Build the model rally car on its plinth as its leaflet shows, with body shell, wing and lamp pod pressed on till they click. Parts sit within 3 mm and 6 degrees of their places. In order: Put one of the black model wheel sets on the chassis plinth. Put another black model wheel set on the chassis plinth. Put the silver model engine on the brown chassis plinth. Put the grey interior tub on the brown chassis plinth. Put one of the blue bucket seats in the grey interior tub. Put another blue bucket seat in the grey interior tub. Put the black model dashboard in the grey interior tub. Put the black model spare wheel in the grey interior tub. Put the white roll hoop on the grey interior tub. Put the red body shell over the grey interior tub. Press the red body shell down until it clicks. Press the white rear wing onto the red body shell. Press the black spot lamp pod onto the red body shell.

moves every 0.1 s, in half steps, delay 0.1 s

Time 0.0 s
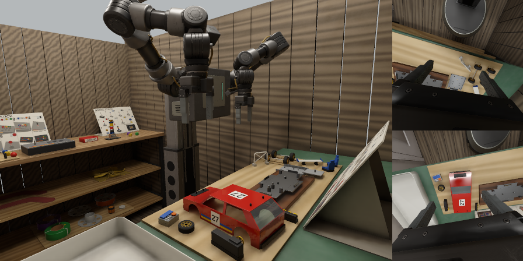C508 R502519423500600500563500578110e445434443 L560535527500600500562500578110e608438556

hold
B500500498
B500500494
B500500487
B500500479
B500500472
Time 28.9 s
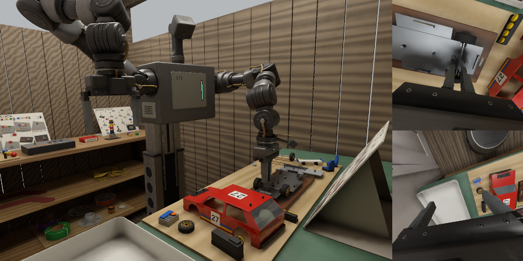C508 R448519394500600500574500567110e395433423 L561574440501600499433500425014e576482494

L529476558
L544490586
L556500614502500501500
L563500630
L567500638e601486604
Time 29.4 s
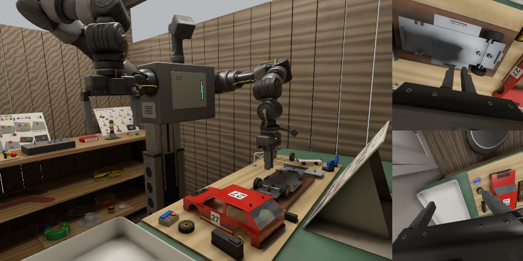C508 R448519394500600500574500567110e395433423 L571570462500600499433500425017e599476511

L566500639e594486612
L567500642e586490620
L567500642e577494627
L568502640e567494631
L568502640
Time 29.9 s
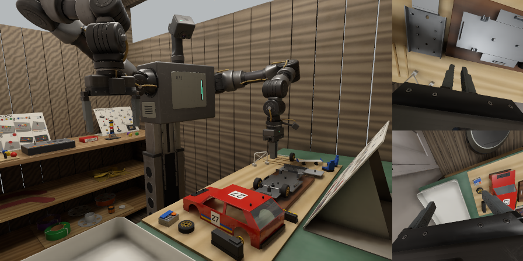C508 R448519394500600500574500567110e395433423 L586570493500600499433499425017e616474534

L568500640
L568500640
L566500639
L565500637e509504664
L562504632e496508659
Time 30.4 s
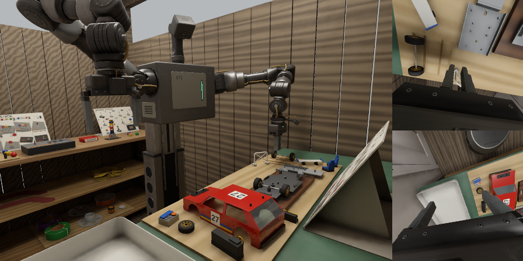C508 R448519394500600500574500567110e395433423 L604570531500600499433499425017e627475581

L557506619e484512640
L546516597
L534524571
L520526542
L512520520
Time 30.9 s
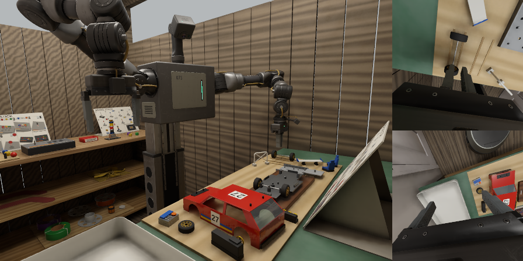C508 R448519394500600500574500567110e395433423 L614574553500600500433499425017e623479607

L504510506
hold
hold
hold
hold
L500502500
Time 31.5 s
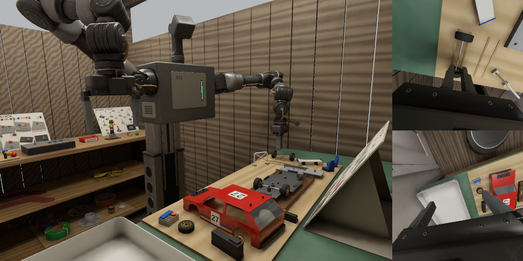C508 R448519394500600500574500567110e395433423 L615575554500600500433500425017e623480607

L500508500
L500524500
L500538500
L500546500
L502544501
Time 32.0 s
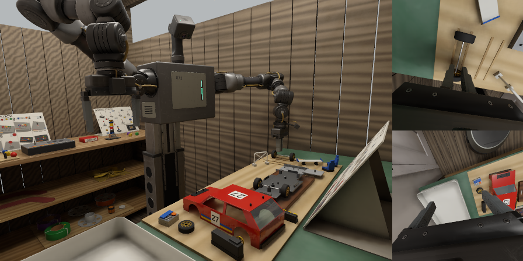C508 R448519394500600500574500567110e395433423 L615582554500600500433500425017e624483606

L500532500
L500516500e498516499
Le498512506
L499500502
hold
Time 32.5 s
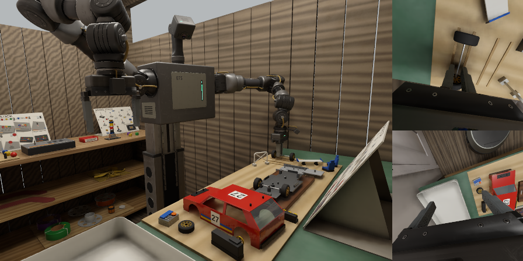C508 R448518394500600500574500567110e395433423 L615586554500600500433500425017e624486605

L500502500500500500483
hold
hold
hold
hold
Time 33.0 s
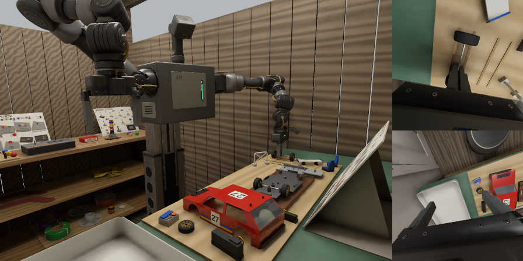C508 R448519394500600500574500567110e395433423 L615586554500600500433500425002e624486605

hold
L500492500
L499482497
L498466493
L494454487
L490448470
L485448451
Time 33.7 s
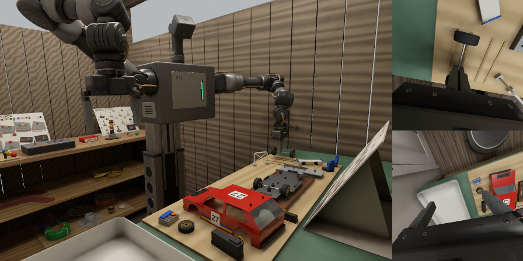C508 R448519394500600500574500567110e395433423 L614581553500600500433500425002e624484606

L477454427
L471464405e516470393
L463478380
L457490363
L452496353
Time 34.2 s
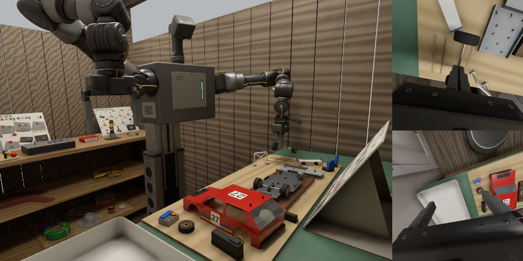C508 R448519394500600500574500567110e395433423 L609571533500600500433500425002e627477585

L453500351
L453500355e465496347
L454500360
L458498370
L462500382
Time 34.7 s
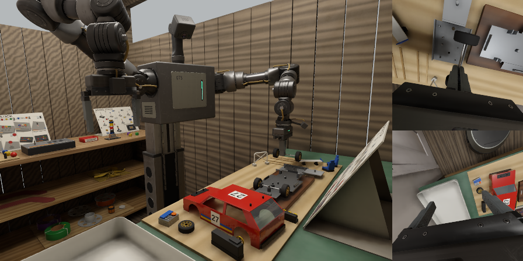C508 R448519394500600500574500567110e395433423 L597571498500600501433500425002e622476547

L471500403
L477500427
L485500449
L489502468
L496514483
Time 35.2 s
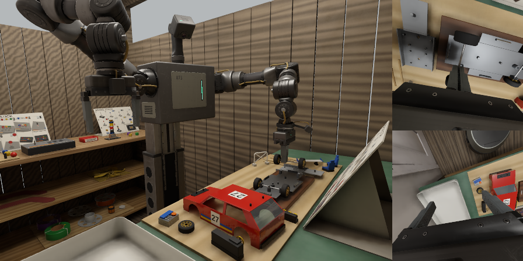C508 R448519394500600500574500567110e395433423 L590571474500600500433500425002e611478525

L498528493
L501532498
L500528500
L500524500
L500522500
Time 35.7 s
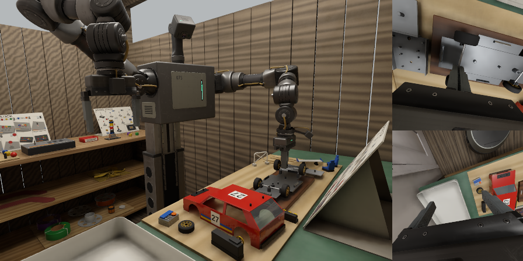C508 R448519394500600500574500567110e395433423 L590577472500600500433500425002e610483524

L500514500
hold
hold
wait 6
L499502502
L499504502
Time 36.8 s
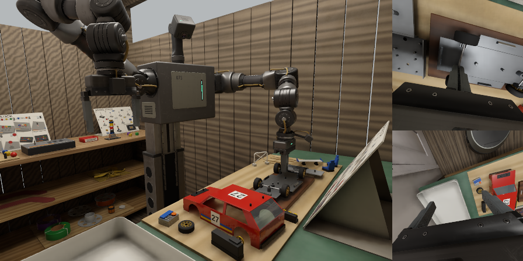C508 R448519394500600500574500567110e395433423 L590579472500600500433500425002e610484524

L499506502
L500508500
L500508500
L500510500
L500508500
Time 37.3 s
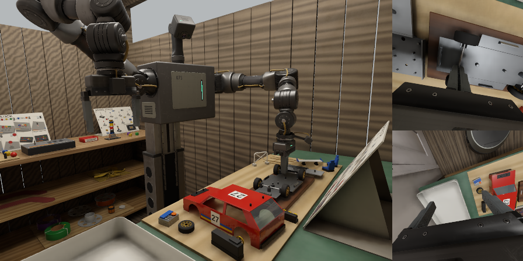C508 R448519394500600500574500567110e395433423 L590581473500600500433500425002e610485523

L500508500
L500506500
hold
hold
L500504500500500500511
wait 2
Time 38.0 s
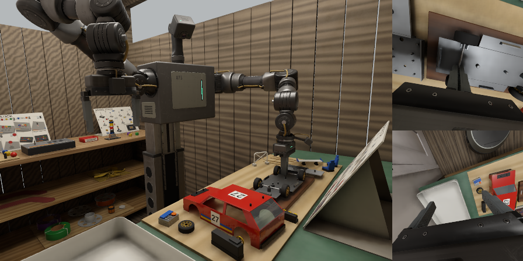C508 R448519394500600500574500567110e395433423 L590582473500600500433500425002e610486523

hold
hold
hold
L500498500
L500492500
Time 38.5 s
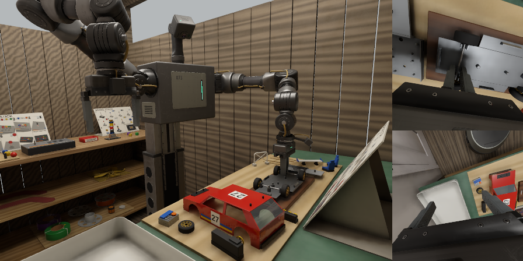C508 R448519394500600500574500567110e395433423 L590583473500600500433500425013e609486523

L500474500
L499448502e504460506
L500428506e506442511
L501416515e506422517
L501412535e513420533
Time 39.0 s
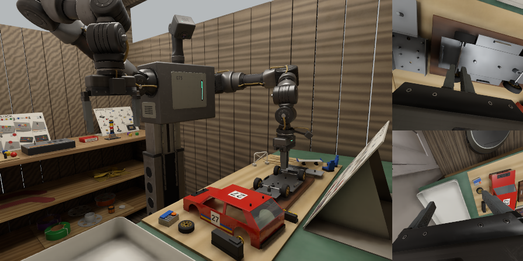C508 R448519394500600500574500567110e395433423 L589572473500600500433500425013e611476525

L504408562e521418556
L504408589e527412579
L503412613e528412599
L504426628
L504444639
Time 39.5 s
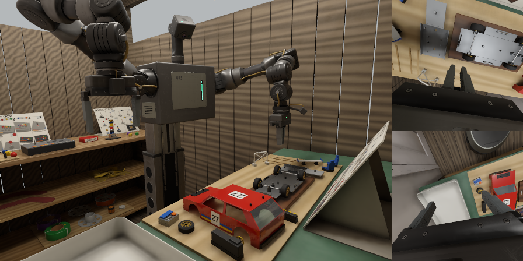C508 R448519394500600500574500567110e395433423 L590550492500600499433500425013e617456546

L506466629
L505484609
L503498581
L501502552
L500502528
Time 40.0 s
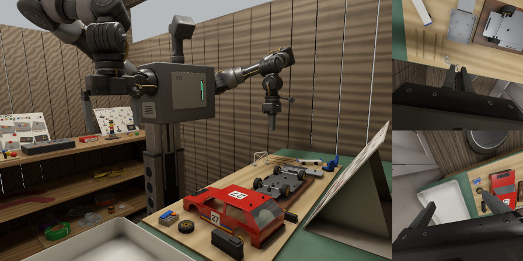C508 R448518394500600500574500567110e395433423 L591544519500600499433499425013e622454568

L499500513
hold
L501500503
hold
hold
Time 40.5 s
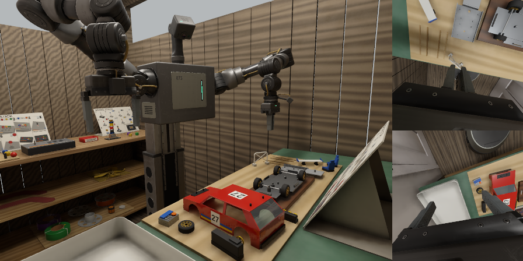C508 R448519394500600500574500567110e395433423 L591544521500600500433500425013e622454569

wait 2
R498500499
R496500500500498500500
R490500498501494498500
R486502499499490497500
R480502496500488496500e477506510
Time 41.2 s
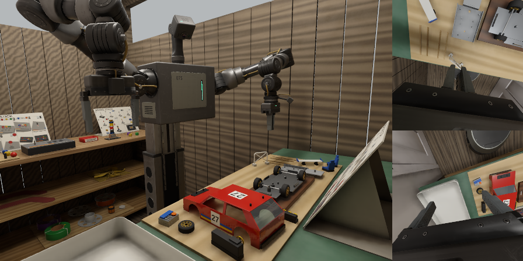C508 R447519394501600500573499569110e393434424 L591544521500600500433500425013e622454569

R475504497500484496500
R471506497500480496500
R468510498500476496500e463518513
R466512500498472493500e459520516
R465514501499470491500e455526517
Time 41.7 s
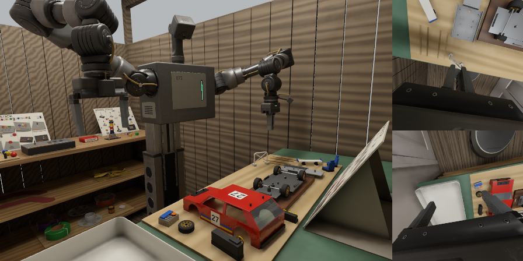C508 R441520393504600500562497578110e387437426 L591544521500600500433500425013e622454569

R466520504499466491500e454534514
R468526505500462489500e454538514
R472530506498456489500e456544515
R477534510497450486500e456550515
R484540513495446485500e460556510
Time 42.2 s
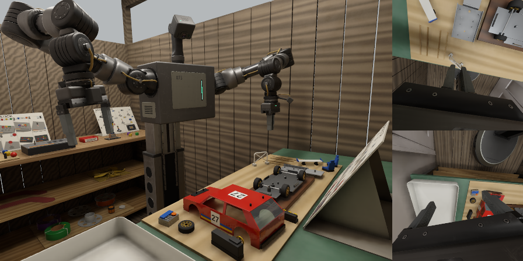C508 R433525394513599502535493594110e376445430 L591544521500600500433500425013e622454569

R492544514496442483500e463560507 L500498500
R502548516494438483500e470566501
R512550520492434482500e475570499
R522550521490430481500e481574493
R532550521489426479500e492574486
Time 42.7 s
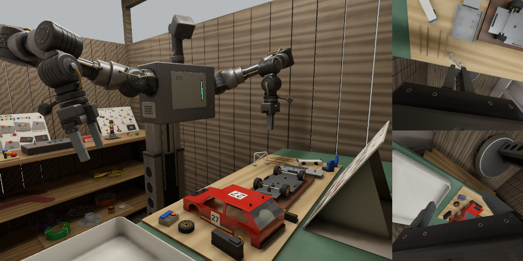C508 R432536398525596507484497599110e367461431 L591544521500600500433500425013e622454569

R544550524485420477500e501576481
R553548523482416476500e507574477
R561542524480412475500e518566471
R568538524478410474500e528560466
R572534526475408475500e535556464
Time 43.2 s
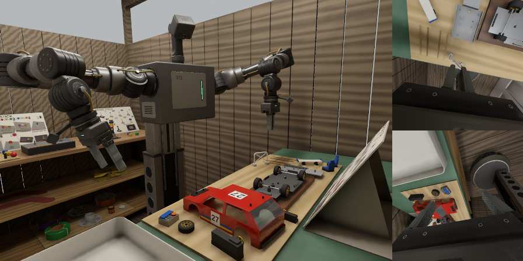C508 R445549404536591518422520559110e369482424 L591544521500600500433500425013e622454569

R574526525472406474500e541548460
R577518523469404475500e548534459
R575514523466404476500e556524455
R570508523466404478500e561512453
R567506522466402478500e565504455
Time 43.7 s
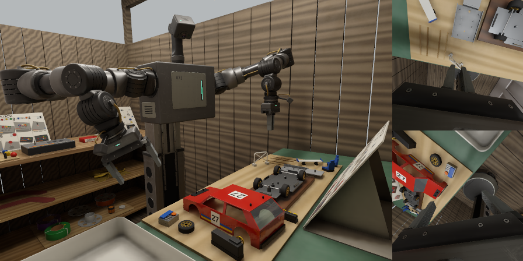C508 R461555409538589525410542488110e379490416 L591544521500600500433500425013e622454569

R559502519467404481500e566492457
R552500516468406483500e567482460
R543496510467408485500e563474465
R536494506468412488500e560466468
R529490503467414491500e558458473
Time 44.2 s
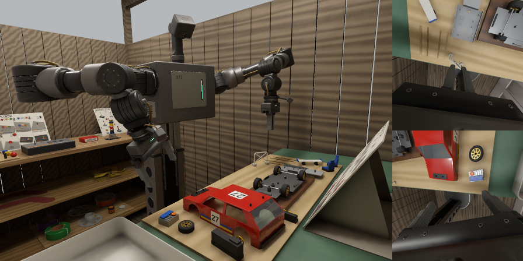C508 R476555414528592528465537414110e398486405 L591544521500600500433500425013e622454569

R522486498470418495500e556452477
R516486493471422497500e552454482
R509486488475426499500e546448488
R504486484476432501500e540446492
R501482481478438502500e536446497
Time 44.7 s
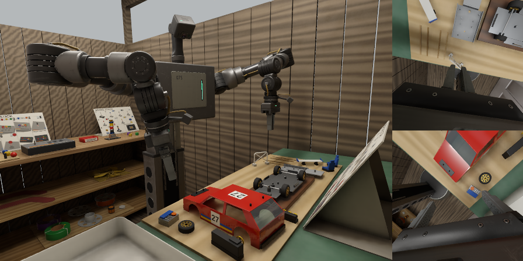C508 R480552413517596520525516405110e409476401 L591544521500600500433500425013e622454569

R499478480479442505500e533448498
R495480481481448505500e530452501
R495480481483454506500e529456503
R493482480484460507500e522460504
R492484482487466506500e521466506
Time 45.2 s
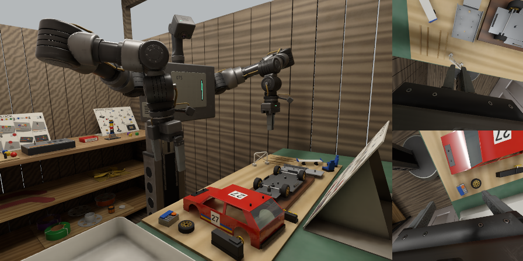C508 R480547407505600508570502428110e418462402 L591544521500600500433500425013e622454569

R493484484489472506500e515468506
R494486487492478505500e511474504
R495490490494484504500e509480504
R496494494497490503500
hold
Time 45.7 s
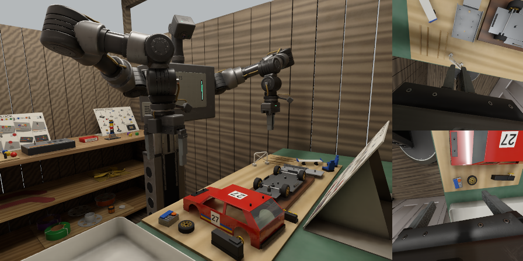C508 R478544404500600501583500444110e420456403 L591544521500600500433500425013e622454569

hold
R498500499
hold
R500500500
R500500500500500500460
R500502500500498500460
R501506498500498500460
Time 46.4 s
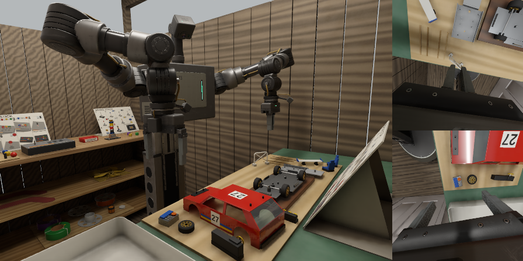C508 R478544404500600500583500445110e420456403 L591544521500600500433500425013e622454569

R501520498500500500460
R501536498498500499468
R500556500
R500572500500500500500
R500584500
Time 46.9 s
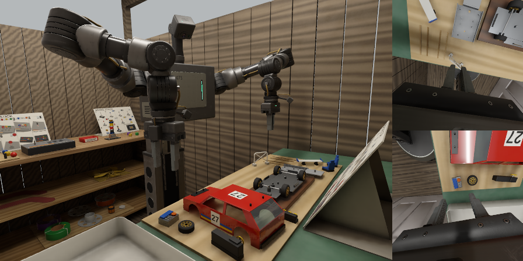C508 R478553403500600500584500445051e422462401 L591544521500600500433500425013e622454569

R500590500e520546488
R500590500e515552489
R499584502e513562490
R499572502e507558492
R500560500e504548495
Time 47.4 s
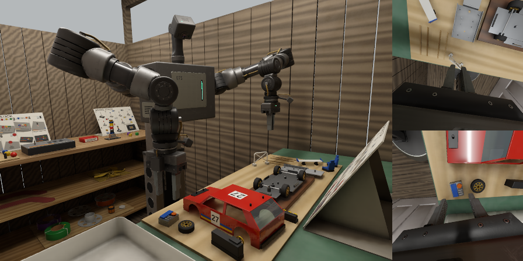C508 R478574403499600500584501445051e426476398 L591544521500600500433500425013e622454569

R501538498e505526498
R500518500
hold
hold
hold
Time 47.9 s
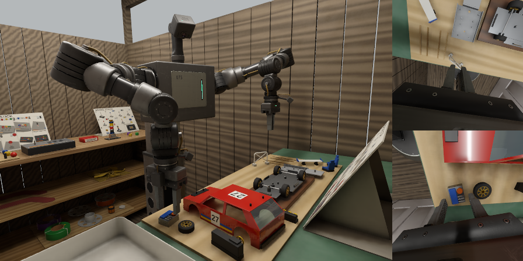C508 R478581403500600500584500445051e427479398 L591544521500600500433500425013e622454569

R500500500
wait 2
R499502502
R499506502500502500500
R499516504
R501526503500502500500
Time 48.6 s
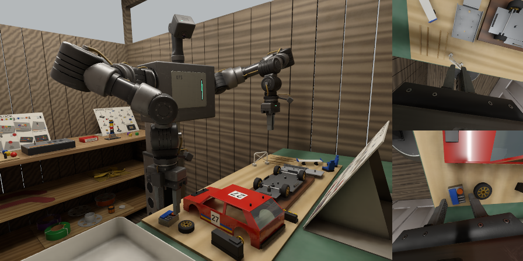C508 R478581404500600500583500445051e427480398 L591544521500600500433500425013e622454569

R499534502
R500534500
R500524500
R500512500
hold
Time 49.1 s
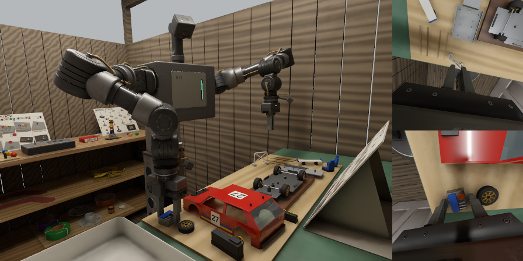C508 R478588404500600500583500444051e428484397 L591544521500600500433500425013e622454569

hold
R500498500500500500460
R500500500500500500460
R500500500500500500460
R500500500500500500462
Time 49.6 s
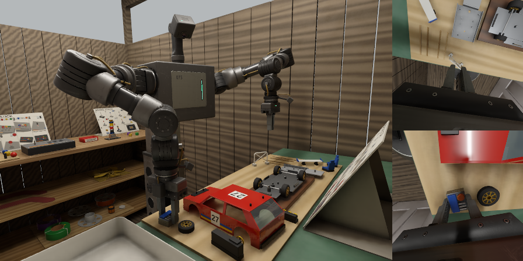C508 R478589404500600500583500444038e428484397 L591544521500600500433500425013e622454569

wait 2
R502492501
R502482501
R506464502
R510450506
R526432510500502500500
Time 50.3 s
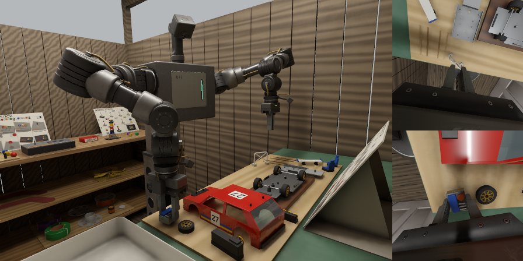C508 R479584404500600500583500444037e428481397 L591544521500600500433500425013e622454569

R543422517
R568424524500504500500
R588436534e584452505
R611452541500504500500
R626464547500506500500
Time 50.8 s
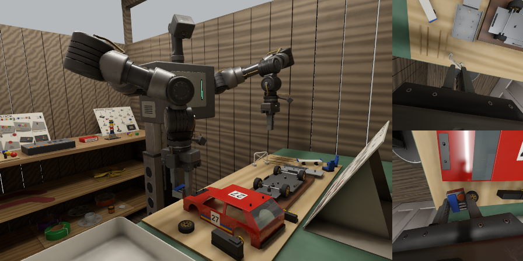C508 R491569409500600500582500442037e438472398 L591544521500600500433500425013e622454569

R637480551500508500500
R642492553500506500500
R646498555500506500500
R642500553500506500500
R640500553501506498500
